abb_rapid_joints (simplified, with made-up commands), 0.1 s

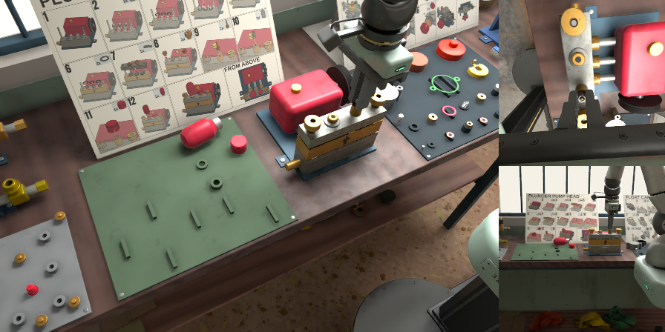R joints 19 19 -55 126 21 45 92, 187 -356 139, 0 0 -100, 0 -100 0, 10. Torso joints 531. Camera 587 5 621, -28 -53 -80, -89 45 1
MoveAbsJ [19.3,18.5,-54.7,125.6,21.1,45.5,92.4], v10, fine, tool0;
g_MoveTo 9.7;
Set_torso [530.8];

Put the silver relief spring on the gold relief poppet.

MoveAbsJ [19.2,18.5,-54.7,125.6,21.1,45.5,92.5], v10, fine, tool0;
g_MoveTo 7.9;
